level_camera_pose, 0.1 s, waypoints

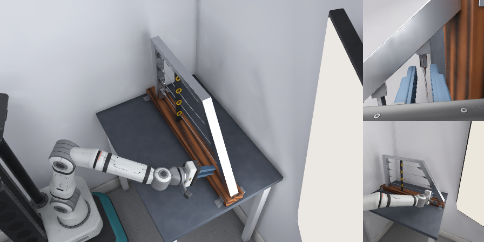R 114 1209 734, 89 29 35, -26 96 -14, 18. Base. Camera 1322, 0 77 64, 100 1 0
R529802434589529535474596486018 B500500500

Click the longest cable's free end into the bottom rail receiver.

R516800424589529535475596486056
